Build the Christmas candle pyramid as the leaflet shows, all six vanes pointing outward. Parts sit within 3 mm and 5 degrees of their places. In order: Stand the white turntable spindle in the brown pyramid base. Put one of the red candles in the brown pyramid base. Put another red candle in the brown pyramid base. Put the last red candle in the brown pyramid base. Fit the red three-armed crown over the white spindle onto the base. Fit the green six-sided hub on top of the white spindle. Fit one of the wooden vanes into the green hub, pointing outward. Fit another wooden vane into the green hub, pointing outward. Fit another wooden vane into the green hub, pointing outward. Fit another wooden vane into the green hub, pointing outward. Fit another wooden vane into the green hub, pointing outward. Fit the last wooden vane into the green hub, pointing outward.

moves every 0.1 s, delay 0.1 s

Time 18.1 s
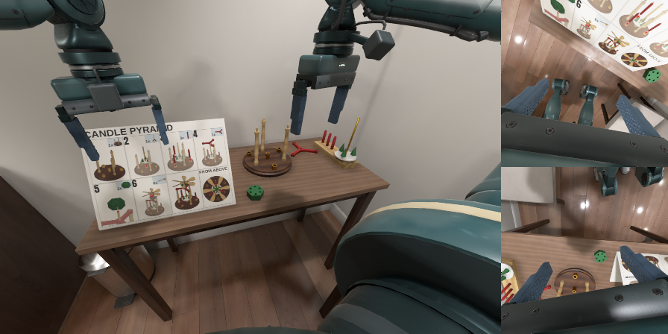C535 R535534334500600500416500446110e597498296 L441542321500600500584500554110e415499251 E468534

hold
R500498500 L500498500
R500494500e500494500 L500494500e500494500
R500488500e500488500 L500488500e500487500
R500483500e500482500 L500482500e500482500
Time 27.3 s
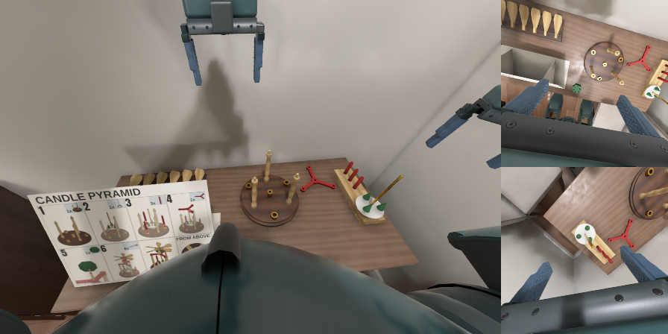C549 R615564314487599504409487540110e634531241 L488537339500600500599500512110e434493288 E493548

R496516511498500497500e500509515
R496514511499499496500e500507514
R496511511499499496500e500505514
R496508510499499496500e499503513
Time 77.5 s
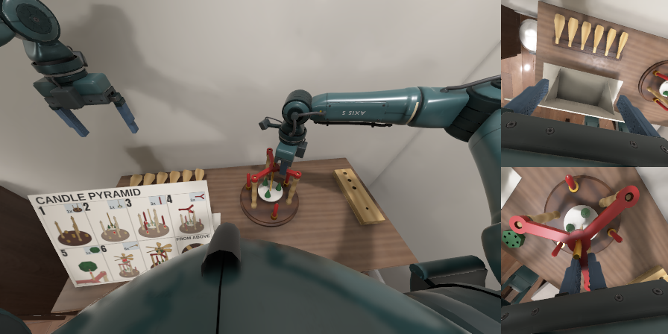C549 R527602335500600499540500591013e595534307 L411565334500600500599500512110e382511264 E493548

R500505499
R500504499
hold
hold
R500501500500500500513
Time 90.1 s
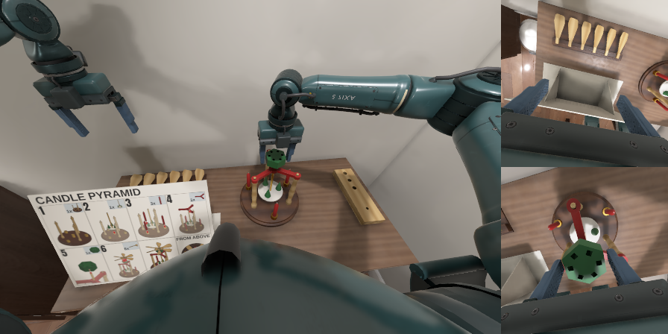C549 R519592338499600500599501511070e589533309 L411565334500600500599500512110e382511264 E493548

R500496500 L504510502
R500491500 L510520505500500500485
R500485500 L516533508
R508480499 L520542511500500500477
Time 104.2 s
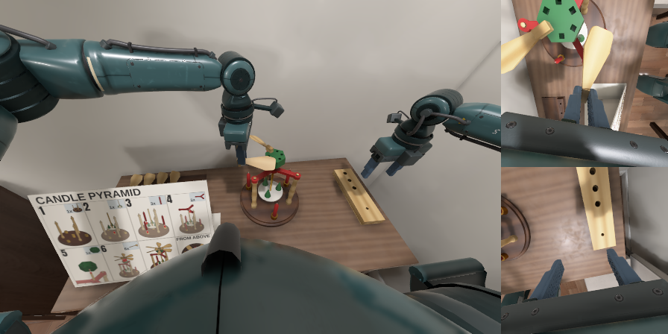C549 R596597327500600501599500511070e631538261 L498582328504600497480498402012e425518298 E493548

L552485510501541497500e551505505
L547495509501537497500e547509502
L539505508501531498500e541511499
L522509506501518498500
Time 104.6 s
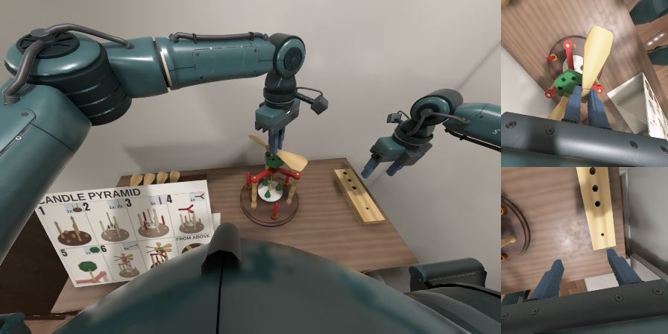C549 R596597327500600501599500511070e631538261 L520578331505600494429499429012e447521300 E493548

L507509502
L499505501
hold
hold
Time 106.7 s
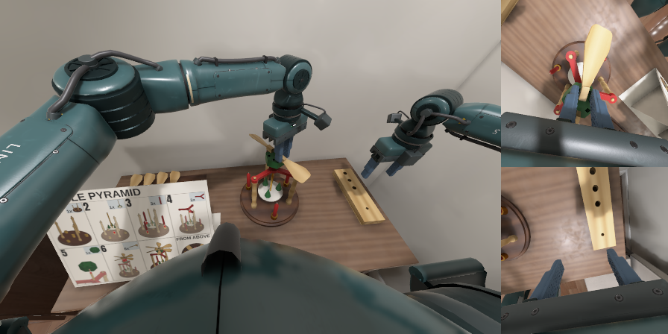C549 R596597327500600501599500511070e631538261 L523586332506600494422501437015e453526301 E493548

L500496500
L500492500
L499488500
L484488502500489501500
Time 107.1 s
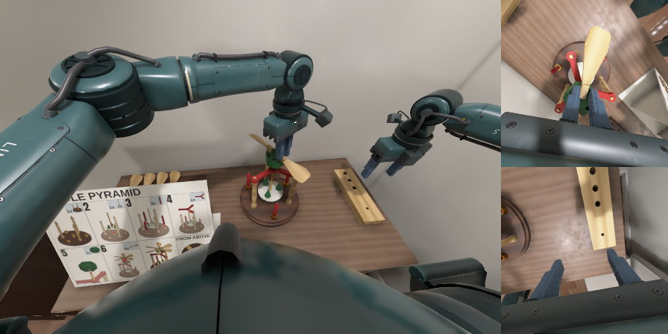C549 R596597327500600501599500511070e631538261 L523584332506600494422501437015e453526301 E493548

L465493505500475502500e468488501
L452506507499467502500e457492500
L449520507499464502506
L449528507499463503500
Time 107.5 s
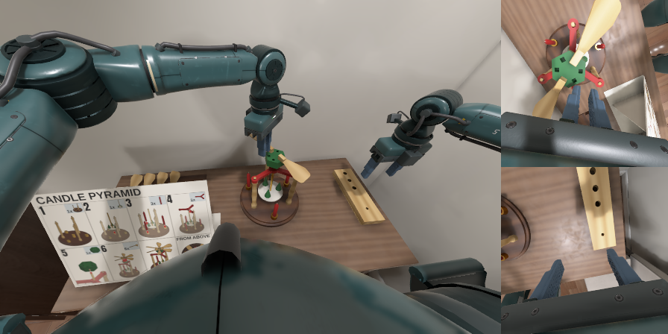C549 R596597327500600501599500511070e631538261 L507584335505600496452499412016e441522301 E493548

L449529507499463503500
L449529507499464502500e462506493
L448530507499464502504
L448529507499463502500
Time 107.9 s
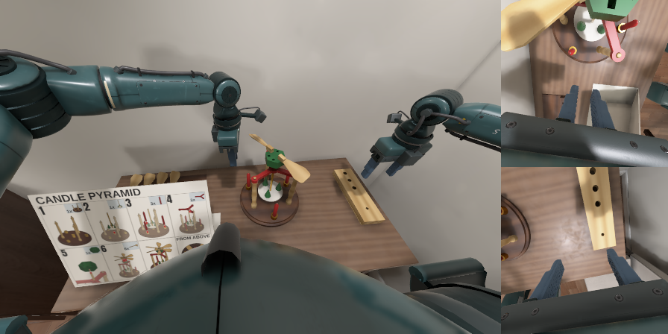C549 R596597327500600501599500511070e631538261 L485597338504600497506497400025e423525299 E493548

L449529507500463502500
L449529507500464502500e472509489
L449529507500464502504e475510489
L449529507500464502500e476511488
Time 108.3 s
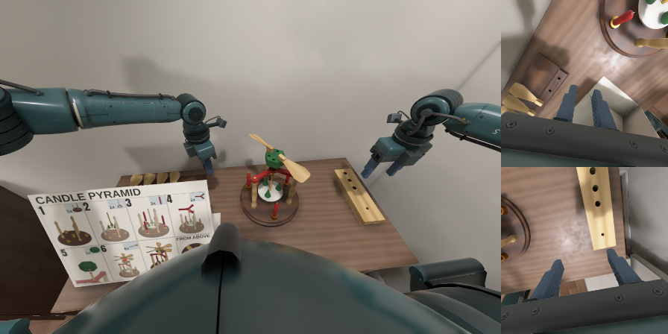C549 R596597327500600501599500511070e631538261 L462610341503600498559497419029e409529294 E493548

L449529507500464502505e480510489
L449529508500464501500
L449529508501464501500
L450528507501464502500
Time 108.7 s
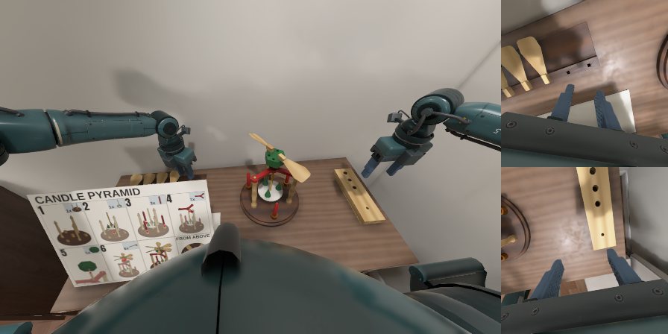C549 R596597327500600501599500511070e631538261 L439623344502600499593498463034e399535289 E493548

L454526506501467501500
L464521505501474501500e494510495
L476514504500483500500e498504497
L489506502500492500500e500503500
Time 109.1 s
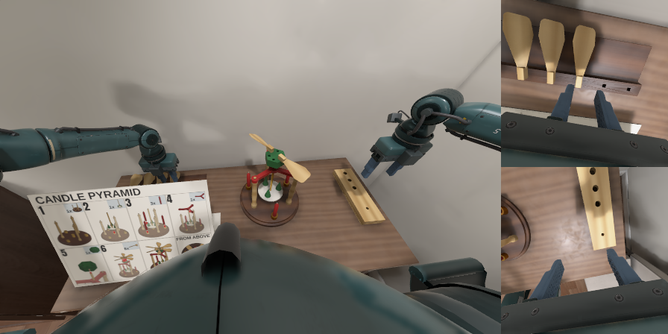C549 R596597327500600501599500511070e631538261 L420634346500600500600500507034e395541285 E493548

L496502500
hold
hold
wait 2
L501504500500499500500
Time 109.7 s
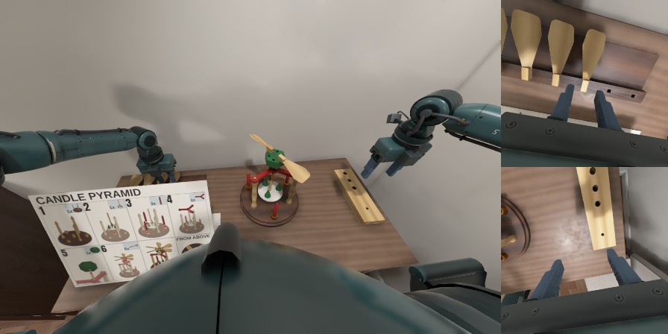C549 R596598327500600501599500511070e631538261 L418635346500600500599500511034e394542285 E493548

L501510500500498500493
L500517501500498500500
L500520501
L500516500500499500500
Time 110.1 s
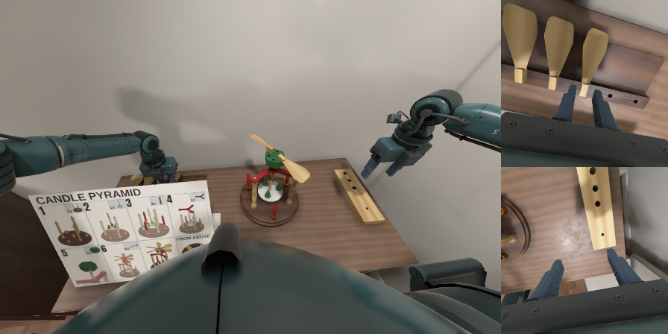C549 R596598327500600501599500511070e631538261 L419640346500600500599500514027e396545286 E493548

L500509500
hold
L500501500
L500500500500500500480
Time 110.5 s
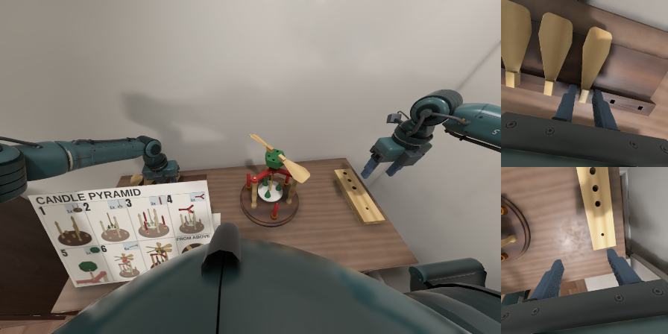C549 R596598327500600501599500511070e631538261 L419644346500600500599500514027e397548286 E493548

hold
L500500500
hold
hold
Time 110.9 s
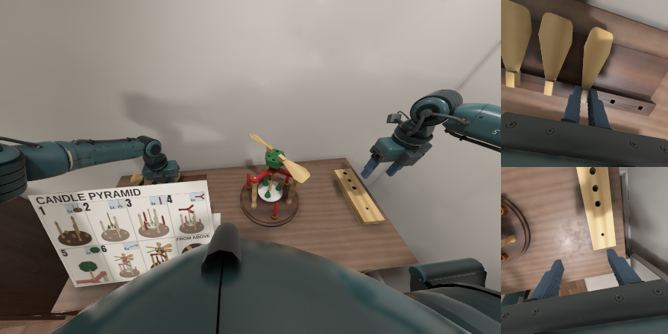C549 R596598327500600501599500511070e631538261 L419644346500600500599500514012e397548286 E493548

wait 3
L500499500502500500500
L500496500503500499500
L500490499502500499500
L501481499
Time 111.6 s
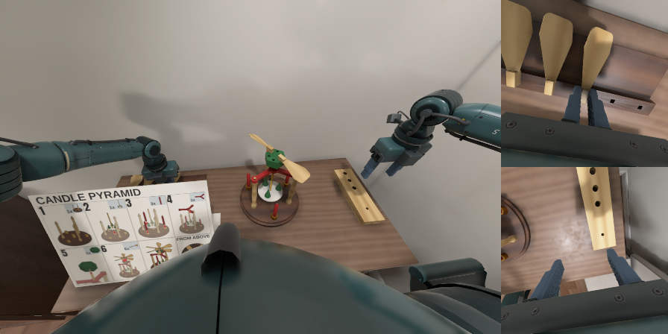C549 R596598327500600501599500511070e631538261 L419643346501600502599499514012e396547285 E493548

L505464500e494476498
L511450499500501500500
L520445499500503500500
L528448499499504500500
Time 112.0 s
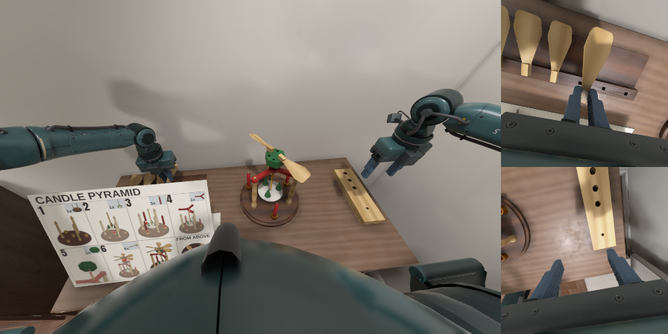C549 R596597327500600500599500511070e631538261 L421628346501600504599499514012e392538284 E493548

L535453499499505500500e509475505
L541457499500506500500e514475508
L545460498500507500500
L547463498499507500500
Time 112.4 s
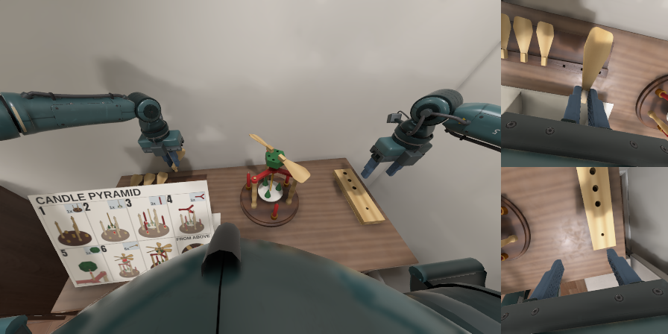C549 R596597327500600501599500511070e631538261 L436606346501600503600499506012e395527285 E493548

L548466499499507500500
L550468500500507500500e529483513
L551470499500507500500e532482512
L552471499500508500500
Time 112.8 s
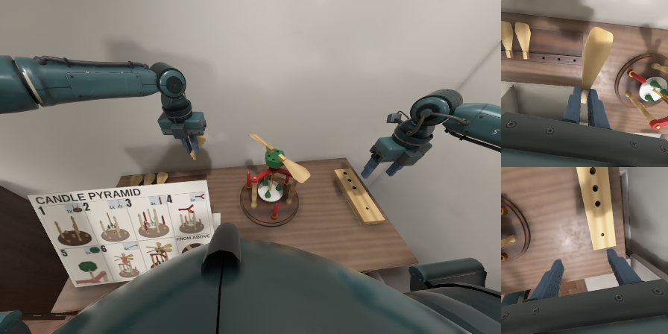C549 R596597327500600500599500511070e631538261 L457591345501600503600499495012e406519291 E493548

L553474499500508500500
L553475499500508499500
L553477499500508499500e541491508
L553479499500508500500
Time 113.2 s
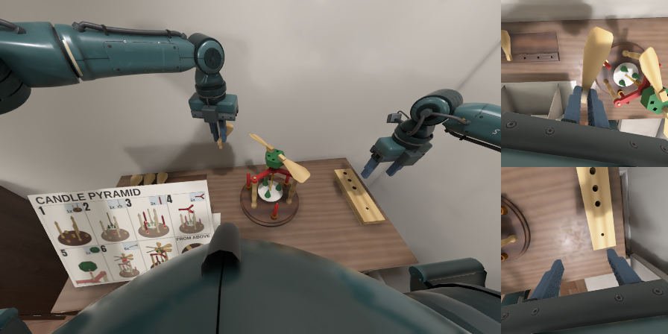C549 R596597327500600500599500511070e631538261 L481579345501600502599499483012e422514296 E493548

L553482499501507500500
L554486499501507499500
L553494499500508500500e550504499
L550504499500508500500e551508498
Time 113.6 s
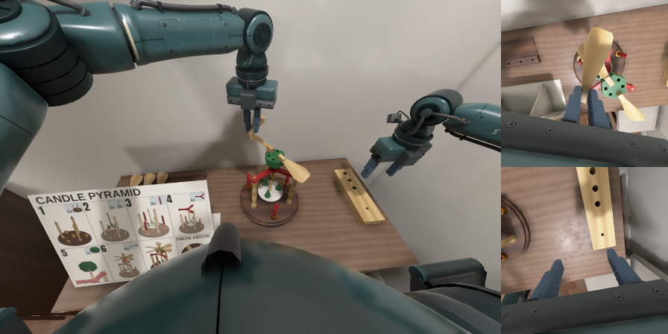C549 R596597327500600501599500511070e631538261 L505570345502600502596499472012e443513298 E493548

L538519500501505500500
L523531501501503500500
L510526501
L502514501
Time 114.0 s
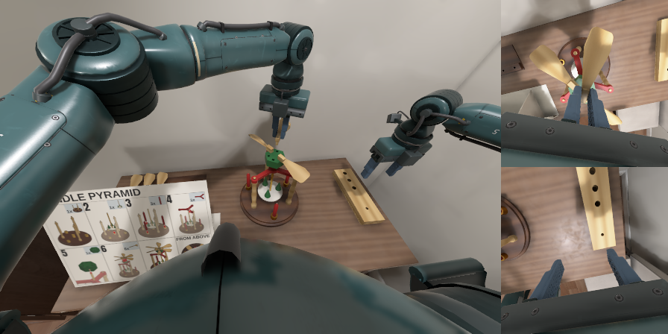C549 R596598327500600501599500511070e631538261 L522578344502600502593499464012e460519298 E493548

L500505500
hold
hold
L499500500
L499502501
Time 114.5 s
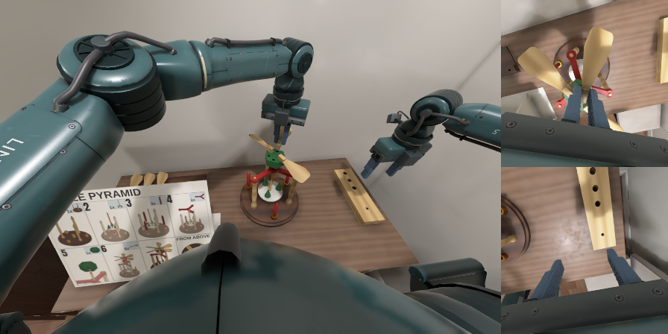C549 R596598327500600501599500511070e631538261 L523582344502600503593499464012e461521298 E493548

L500503501
L500504500
L500505500
L500506500
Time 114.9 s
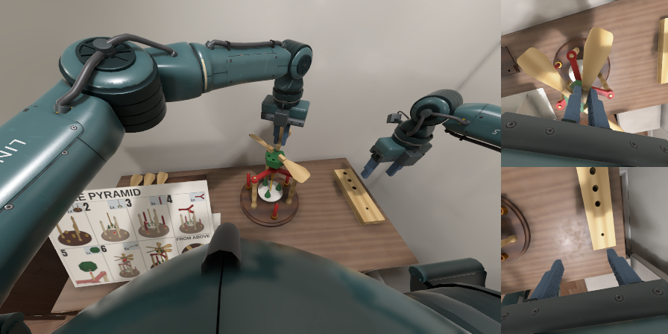C549 R596598327500600501599500511070e631538261 L522583344502600502593499464012e461522298 E493548

L500506500
L500506500
L500506501
L500505500
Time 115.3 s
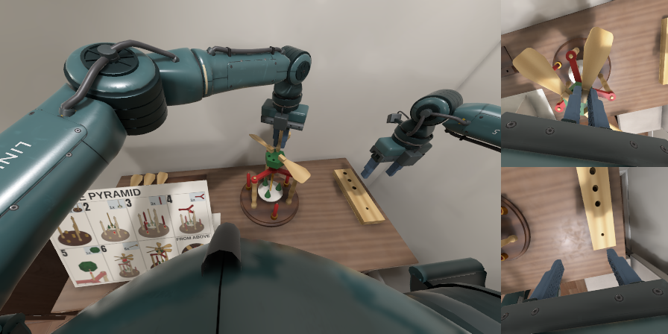C549 R596598327500600501599500511070e631538261 L522585344502600502593499464012e461523299 E493548

L500503500
hold
L500501500
hold
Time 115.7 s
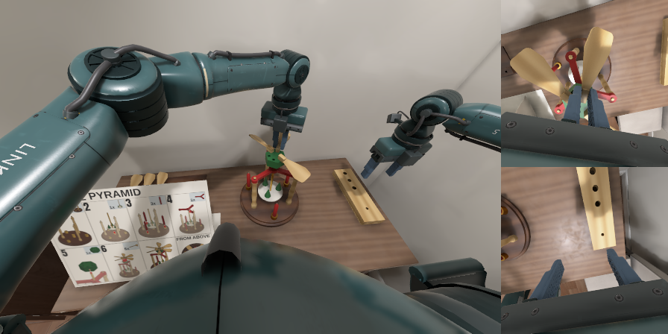C549 R596598327500600501599500511070e631538261 L522587345502600502593499464012e461524299 E493548

L500501500500500500510
L500501500500500500503
hold
L500498500
L500495500
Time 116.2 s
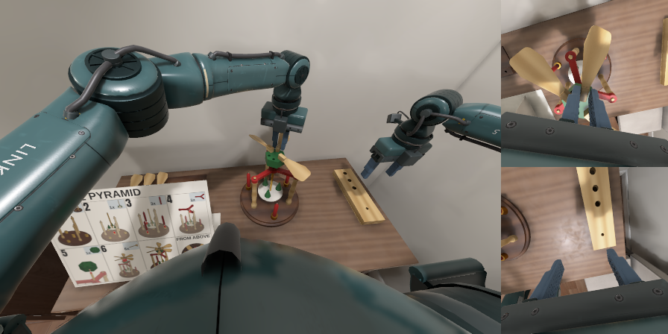C549 R596598327500600501599500511070e631538261 L522587345502600502593499464015e461524299 E493548

L500491500
L499487500
L486480500500499500500e485484499
L468475500500496500500e468478501
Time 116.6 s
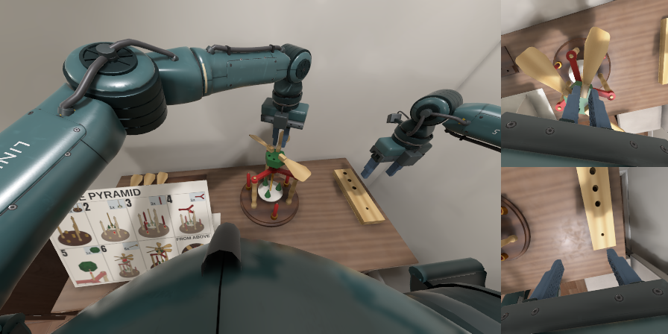C549 R596598327500600501599500511070e631538261 L522583345502600503593499464015e461523299 E493548

L453486500499494500500e454484502
L445504500499494500506e447493501
L444517501499494500500e448500499
L445522501499493500500e451505497
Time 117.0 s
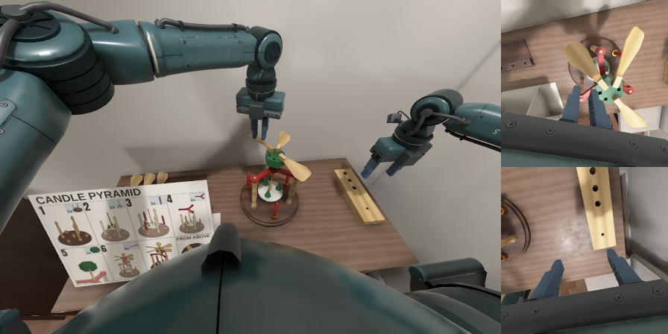C549 R596597327500600501599500511070e631538261 L504578345502600502596499471015e442516299 E493548

L446526500499493500500e455507495
L446528500500494501500
L446529500499493501500
L448529500499493500505
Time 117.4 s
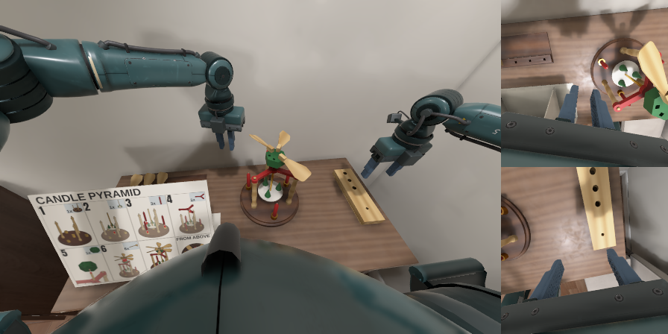C549 R596597327500600501599500511070e631538261 L479589345502600502598499480021e421519297 E493548

L449530500500494500500e468510489
L449530500500494501500
L449530501500494501500
L449532500499494500500
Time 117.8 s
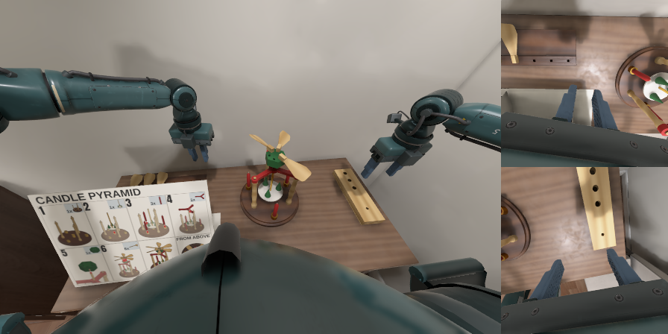C549 R596597327500600501599500511070e631538261 L456602345501600502600499490026e406524292 E493548

L449531501499494500500
L450531501500494500508e481516489
L450532501500494500500e484513489
L450532500500494501500
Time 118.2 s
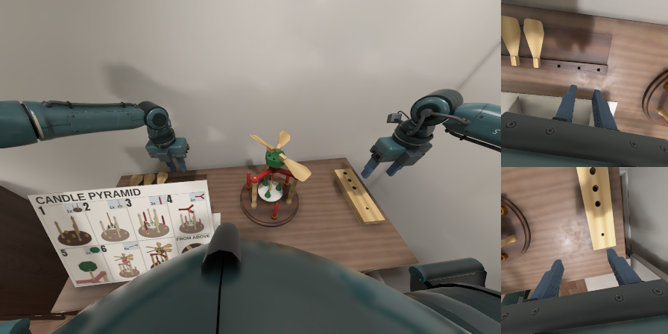C549 R596597327500600501599500511070e631538261 L433617345501600500600499500029e395532286 E493548

L451531500500494501500
L454529501500494500500
L464523501500496500500
L477515500500497500500
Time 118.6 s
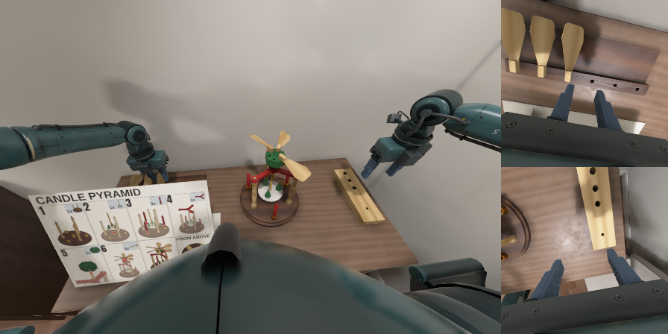C549 R596598327500600501599500511070e631538261 L412631345500600500600500509034e390540282 E493548

L489507500
hold
L500500501
hold
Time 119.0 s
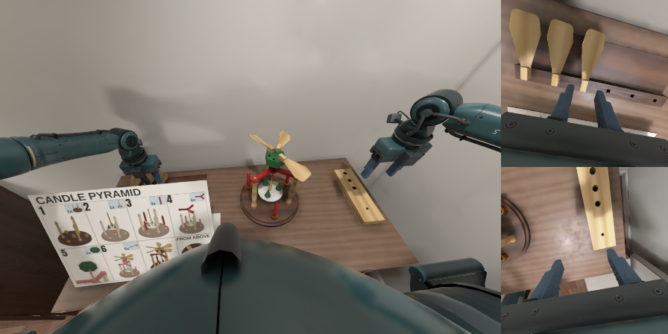C549 R596597327500600501599500511070e631538261 L405635345501600500599499512034e389543281 E493548

hold
L500504500500499501500
L500509500500499501493
L500515499500498500500
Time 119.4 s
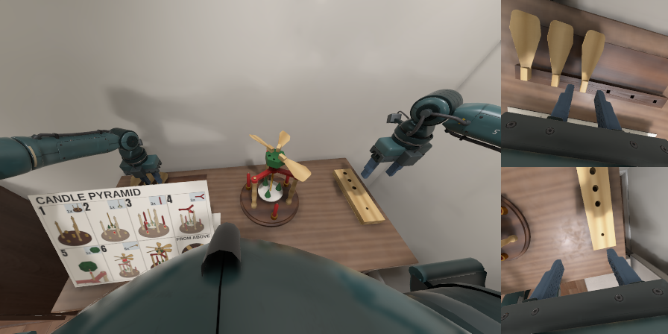C549 R596597327500600501599500511070e631538261 L405635345500600500599500512034e390543281 E493548

L500519500e506508504
L500517500500499500500
L500510500
L500504500
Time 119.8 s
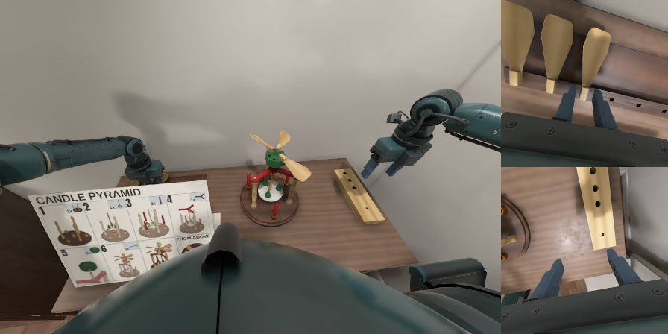C549 R596597327500600501599500511070e631538261 L405643345500600500599500514027e392547283 E493548

L500501500
hold
L500501500500500500480
hold
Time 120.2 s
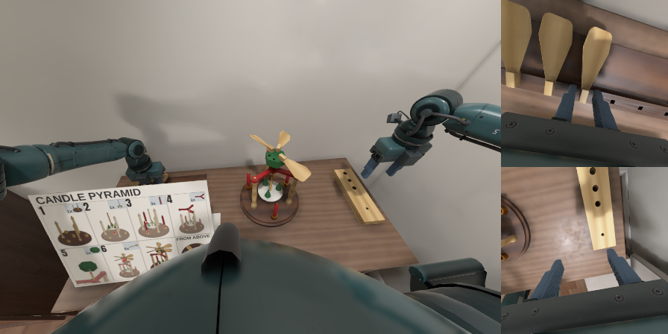C549 R596597327500600501599500511070e631538261 L405644345500600500599500514026e392548283 E493548

L500500500
hold
hold
hold
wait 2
